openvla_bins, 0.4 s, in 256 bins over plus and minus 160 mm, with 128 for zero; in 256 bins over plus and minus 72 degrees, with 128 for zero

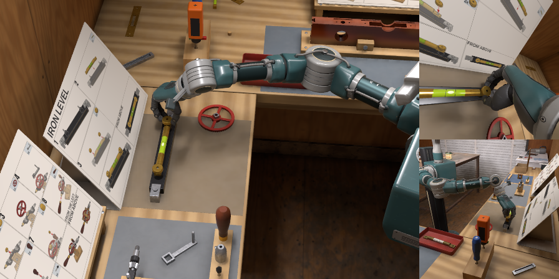R -114 -58 1905, 1 68 73, -82 -41 40, 20, tips 14 29 124, 24 65 125, 6 63 125, -10 43 56, -22 42 51. Base. Camera 1426, -1 -68 -74

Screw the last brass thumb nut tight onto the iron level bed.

127 128 126 128 129 129 61 127 115 131 129 135 129 128 134 130 128 128 128 128 128 128 128 128 128
